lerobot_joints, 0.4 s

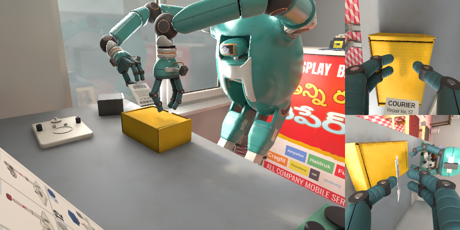R joints 114 42 -125 56 18 62 70, 607 -31 186, -11 84 -53, -6 53 85, 16, tips 0 -17 145, 12 16 146, -12 16 147. L joints 110 46 -95 73 -77 74 53, 593 140 133, 1 0 -100, 99 10 1, 32, tips 0 26 146, 12 -23 147, -12 -23 146. Torso joints 436. Base. Camera 983 738 344, -54 -78 -32, -82 57 0
{"right_j1.pos": 113.9, "right_j2.pos": 41.9, "right_j3.pos": -125.0, "right_j4.pos": 56.0, "right_j5.pos": 17.7, "right_j6.pos": 62.4, "right_j7.pos": 70.3, "right_grip.pos": 13, "right_thumb_x.pos": 0.0, "right_thumb_y.pos": -17.1, "right_thumb_z.pos": 145.2, "right_index_x.pos": 11.5, "right_index_y.pos": 15.9, "right_index_z.pos": 146.2, "right_middle_x.pos": -11.5, "right_middle_y.pos": 15.8, "right_middle_z.pos": 146.6, "left_j1.pos": 109.8, "left_j2.pos": 46.2, "left_j3.pos": -95.1, "left_j4.pos": 72.6, "left_j5.pos": -76.9, "left_j6.pos": 74.0, "left_j7.pos": 53.2, "left_grip.pos": 26, "left_thumb_x.pos": 0.0, "left_thumb_y.pos": 26.3, "left_thumb_z.pos": 146.2, "left_index_x.pos": 11.5, "left_index_y.pos": -22.8, "left_index_z.pos": 146.7, "left_middle_x.pos": -11.5, "left_middle_y.pos": -23.2, "left_middle_z.pos": 146.3, "t1.pos": 436.4, "forward.pos": 0.0, "left.pos": 0.0, "turn_left.pos": 0.0}

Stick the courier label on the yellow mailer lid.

{"right_j1.pos": 114.1, "right_j2.pos": 36.4, "right_j3.pos": -122.7, "right_j4.pos": 57.4, "right_j5.pos": 18.0, "right_j6.pos": 55.8, "right_j7.pos": 72.4, "right_grip.pos": 12, "right_thumb_x.pos": 0.0, "right_thumb_y.pos": -17.2, "right_thumb_z.pos": 145.1, "right_index_x.pos": 11.5, "right_index_y.pos": 16.6, "right_index_z.pos": 146.2, "right_middle_x.pos": -11.5, "right_middle_y.pos": 16.0, "right_middle_z.pos": 146.5, "left_j1.pos": 111.4, "left_j2.pos": 47.5, "left_j3.pos": -94.3, "left_j4.pos": 73.3, "left_j5.pos": -75.8, "left_j6.pos": 76.3, "left_j7.pos": 53.0, "left_grip.pos": 24, "left_thumb_x.pos": 0.0, "left_thumb_y.pos": 24.1, "left_thumb_z.pos": 145.2, "left_index_x.pos": 11.5, "left_index_y.pos": -22.9, "left_index_z.pos": 146.7, "left_middle_x.pos": -11.5, "left_middle_y.pos": -23.1, "left_middle_z.pos": 146.4, "t1.pos": 436.6, "forward.pos": -0.1, "left.pos": -0.1, "turn_left.pos": 0.0}
